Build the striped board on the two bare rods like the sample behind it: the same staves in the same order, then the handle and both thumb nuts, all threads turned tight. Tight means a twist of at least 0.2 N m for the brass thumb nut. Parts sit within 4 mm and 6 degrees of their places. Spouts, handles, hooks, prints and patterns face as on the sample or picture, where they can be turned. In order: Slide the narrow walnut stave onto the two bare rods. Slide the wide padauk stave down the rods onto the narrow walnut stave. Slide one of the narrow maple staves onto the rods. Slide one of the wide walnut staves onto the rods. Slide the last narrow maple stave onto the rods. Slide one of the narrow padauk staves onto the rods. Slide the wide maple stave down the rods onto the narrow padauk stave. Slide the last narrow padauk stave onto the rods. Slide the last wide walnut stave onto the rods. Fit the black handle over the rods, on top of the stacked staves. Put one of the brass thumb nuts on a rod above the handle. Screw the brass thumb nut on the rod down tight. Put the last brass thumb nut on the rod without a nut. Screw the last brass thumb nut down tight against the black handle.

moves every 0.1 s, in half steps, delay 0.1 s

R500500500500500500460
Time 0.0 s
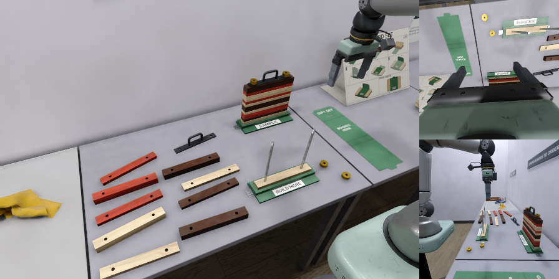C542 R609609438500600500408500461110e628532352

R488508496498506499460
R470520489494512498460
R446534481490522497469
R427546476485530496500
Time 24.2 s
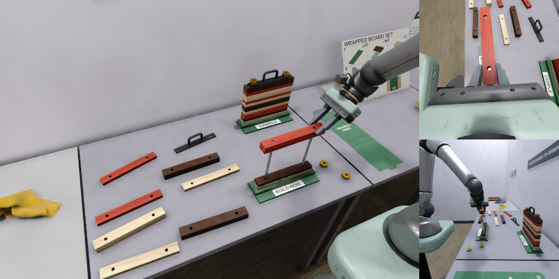C542 R583637412436573476462496592030e627534358

R499562502e459520550
R500566500
R500568500500500503500
R502570501
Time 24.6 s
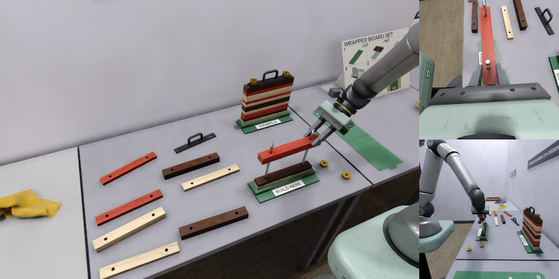C542 R583651412436572474462500592030e619538368

R502570501
R502568501499500502500
R500566500
R500560503
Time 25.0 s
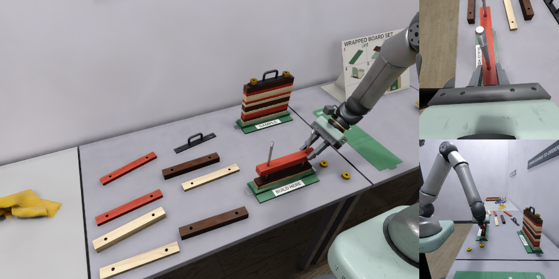C542 R583668412435571473462500592030e611548384

R500544500
R502526501499500502500
R500512500
hold
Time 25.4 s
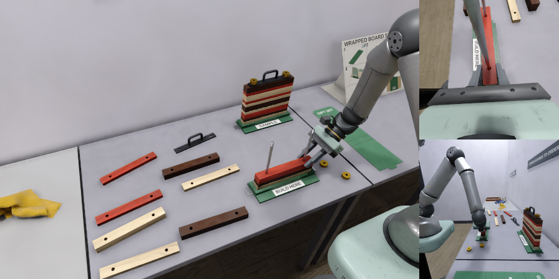C542 R583675412435571473462500592030e609552390

R500500500
hold
hold
R500500500500500500516
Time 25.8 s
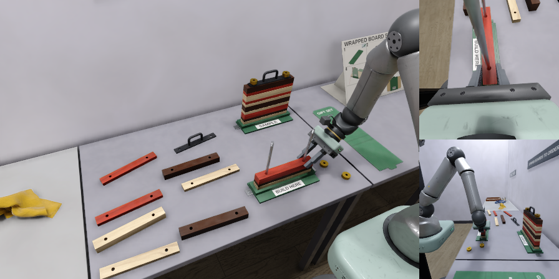C542 R583675412435571473462500592030e609552390

hold
hold
R500500500
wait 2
R500484500
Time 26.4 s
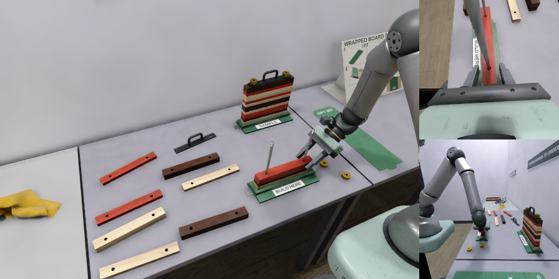C542 R583675412435571473462500592046e609552390

R502466501
R512446504
R526434509501498498500
R550438515503498497500e527470460
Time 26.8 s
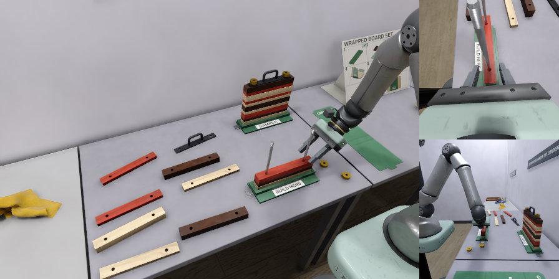C542 R585666413435571473462500592046e612548385

R566454520502496494500
R565470512504494493500
R550478492504494493500
R519474461502494491500
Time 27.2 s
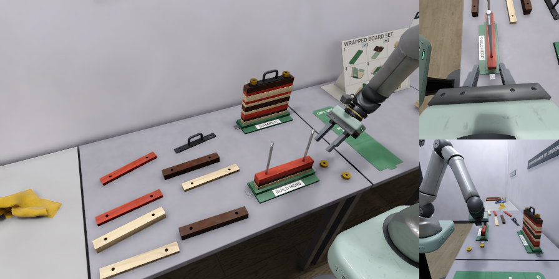C542 R599656415440575473458499591046e619542376

R487468437502494491500
R462466423505494491500
R447470420504496493500
R431478423501496496500
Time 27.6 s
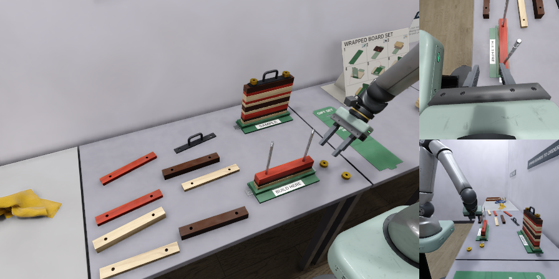C542 R593649399446579473455500589046e627534357

R422486431503498497500
R414492438
R410496442
R407502450
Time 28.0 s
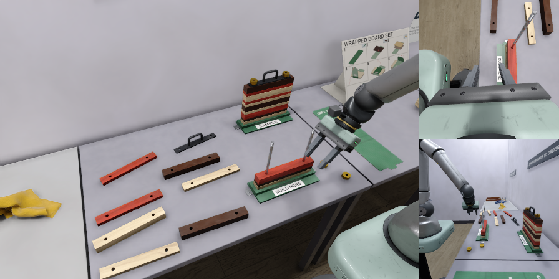C542 R577647386447581473454499589046e631532348

R406506451
R403508454499502502500
R400510457
R399512459497502503500
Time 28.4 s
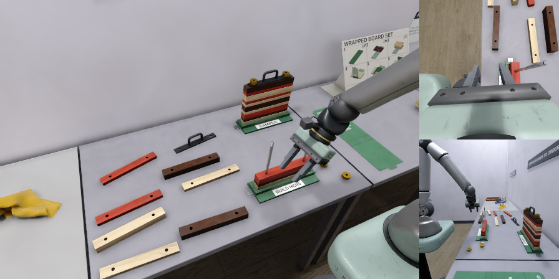C542 R556648376447580473455500589046e626532347

R400514457
R401516460499502504500
R401518460499504504500
R401520460499504504500e432520504
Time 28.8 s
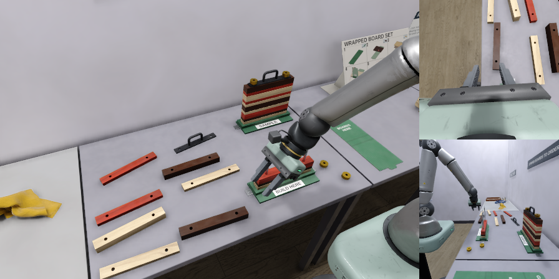C542 R531652365445579473456500590046e611535349

R401520460498502506500e430524500
R401522460498502506500
R400524462498504506500
R400526462498506506500
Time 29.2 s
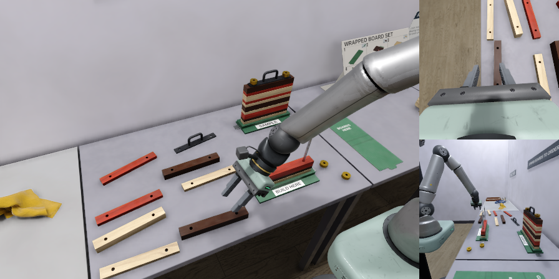C542 R510657355442577473458500591046e596541349

R401528463498504506500
R401530463498504506500
R401532463498506506500
R404536463499506507500
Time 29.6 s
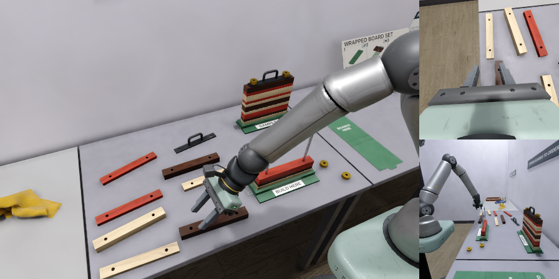C542 R488663346438574473461501592046e581550349

R409542467499504507500e430556487
R423546474498504506500
R441546480
R465536492499502504500
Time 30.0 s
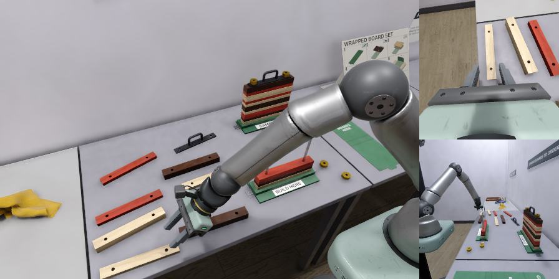C542 R473671340435572474463501593046e571559347

R484524500
R496512502
hold
hold
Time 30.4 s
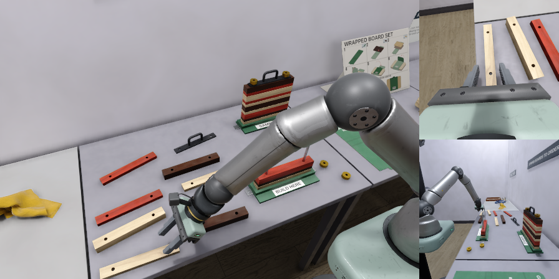C542 R470676339434571474464500593046e566564346

hold
R499518502
R499536502
R499546502
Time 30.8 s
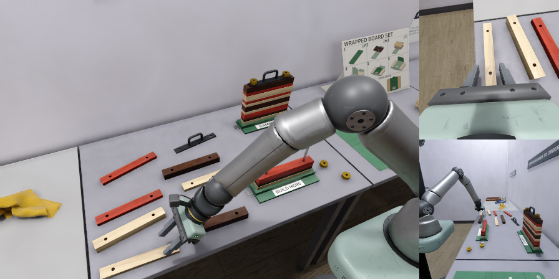C542 R470680339434571474464500593046e564567346

R502546501
R500538500
R500526500
hold
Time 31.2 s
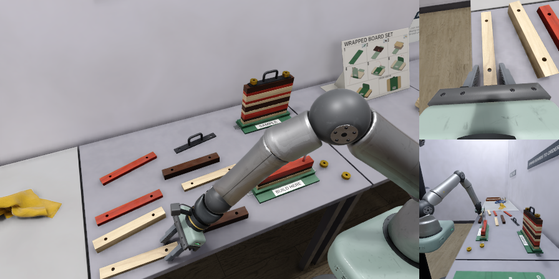C542 R470687339434571474464500593046e560571345

R500504500
R500500500
hold
R500498500500500500460
R500500500500500500460
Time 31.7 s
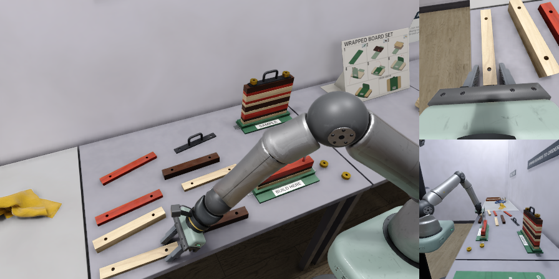C542 R470688339434571474464500593046e559573345

R500500500500500500471
hold
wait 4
R502486501
R503468503
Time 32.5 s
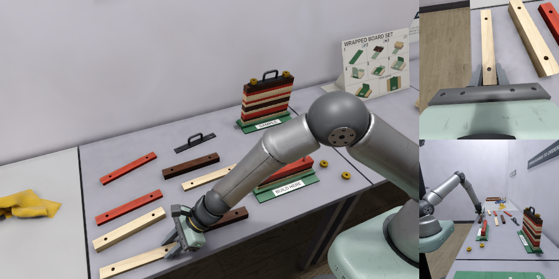C542 R470688339434571474464500593030e559573345

R511446506
R521430509
R542422519
R561426529
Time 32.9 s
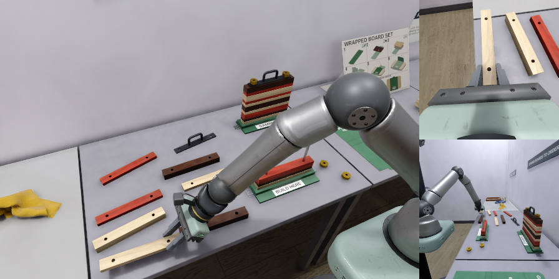C542 R475673342434571475464500593030e570561348

R576440536e566440508
R584454540500498500500e566446505
R588460541
R590462542
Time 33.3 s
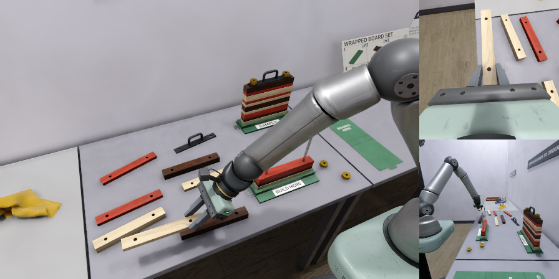C542 R493662350434571474464500593030e585548350

R588462544
R588462544
R588462544
R590462545
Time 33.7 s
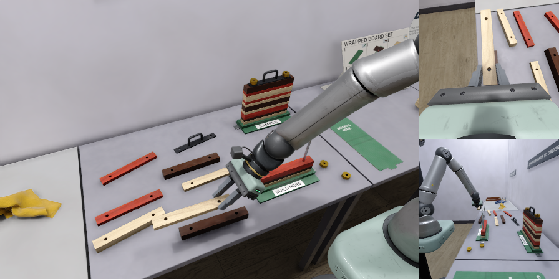C542 R513653360434570474463500593030e601539351

R589462547498498499500
R587464548
R586464550
R585464551
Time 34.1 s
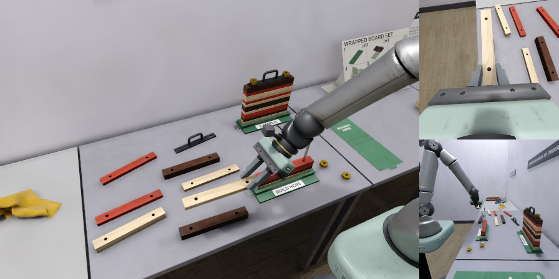C542 R532645370434571473463500593030e616534349

R586464552
R585464554500498500500
R584464556
R581466559
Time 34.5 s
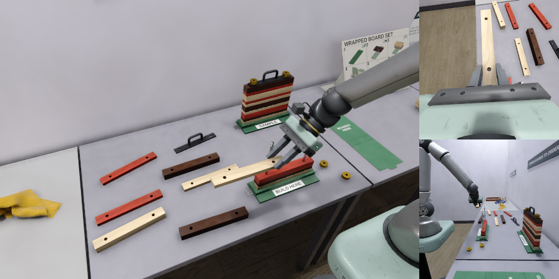C542 R551637382434571473462500593030e628532346

R580466560
R580466563
R576466568
R574470571500498500500
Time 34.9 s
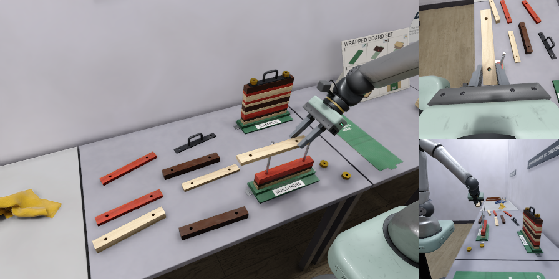C542 R566630394434571473462500592030e633531346

R570478573
R564490570
R547514554
R527534533
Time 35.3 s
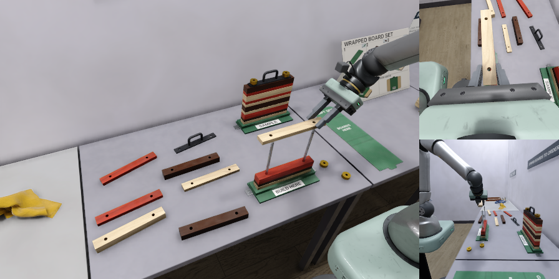C542 R581626409435571473461500592030e631532351

R513532516e475508531
R506520505
R500510500
hold
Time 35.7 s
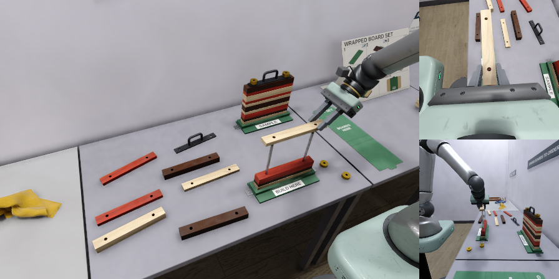C542 R583632412435571472461500592030e626534358

hold
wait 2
R498500499502500501500
R498504499503500500500
R501506498504500498500
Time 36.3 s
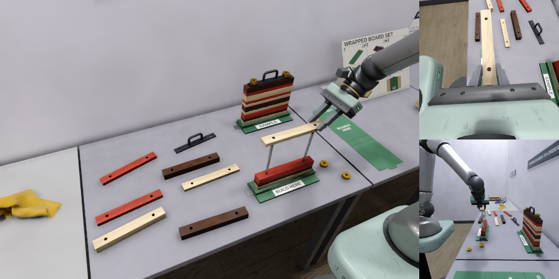C542 R583633412435571473461499592030e626534358

R501508498504500498500
R498508499504500501500
R498508499503498500500
R500510497
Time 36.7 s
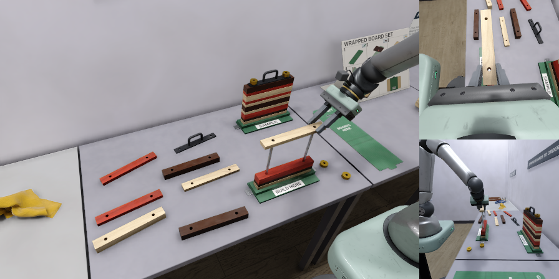C542 R583635412436572475461497592030e626534358

R501510498
R500512500502500501500
R500512500
R500510500
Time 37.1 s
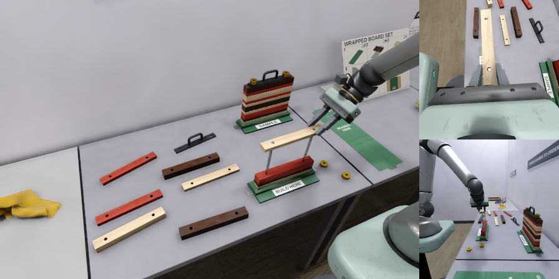C542 R583637412435572476461496592030e625534359

R500506500
hold
hold
R500520500495500496500
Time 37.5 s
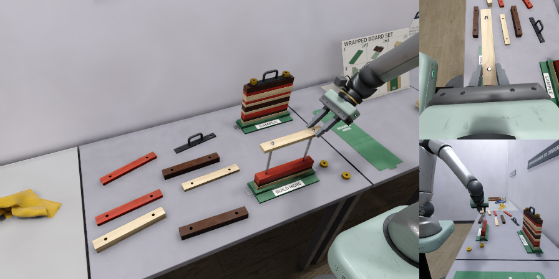C542 R583638412435572476461496592030e625534359

R500540500493500496500
R500552503493500499500
R502556501
R500560500499500502500
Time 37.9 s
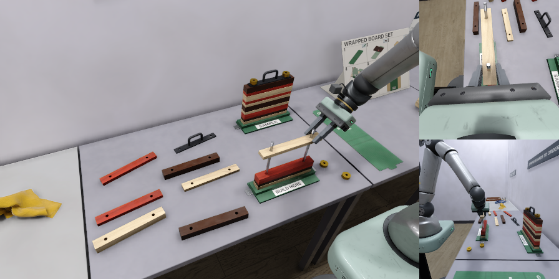C542 R583647412436572473461500592030e620537366

R500560500500500503500
R502560501
R502558501
R499554502499500502500
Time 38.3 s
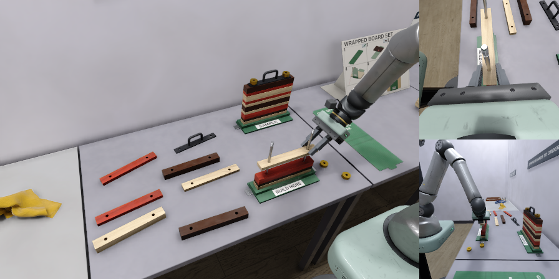C542 R583660412435571472461500592030e615543377

R500548500e476532539
R502534501
R500520500
hold
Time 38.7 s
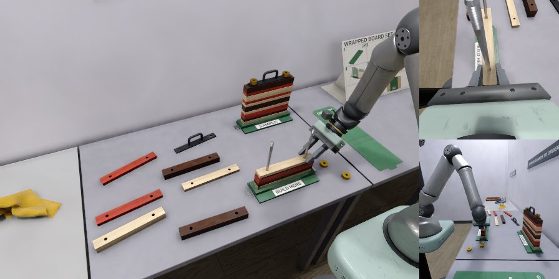C542 R583670412435571472461500592030e610550386

hold
hold
R500500500499500502517
hold
hold
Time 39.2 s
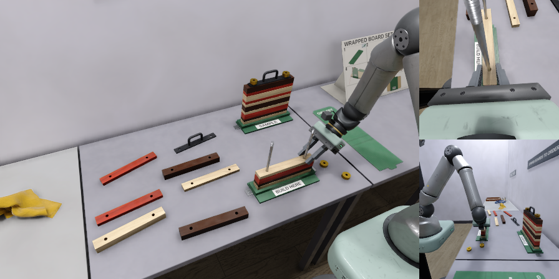C542 R583670412435570472461500592030e610550386

hold
hold
hold
hold
hold
